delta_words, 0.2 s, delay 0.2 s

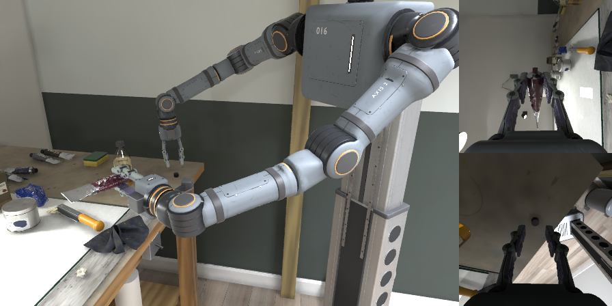R -215 518 1258, 9 100 -3, 96 -8 26, 40. L -245 341 719, -73 0 68, 1 100 0, 30. Camera 1484, 0 36 93, 100 0 0

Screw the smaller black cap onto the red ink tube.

R right 6 down 41 near 2 tipaway 2 tipleft 5 close 5 L right 0 tipaway 0 close 2
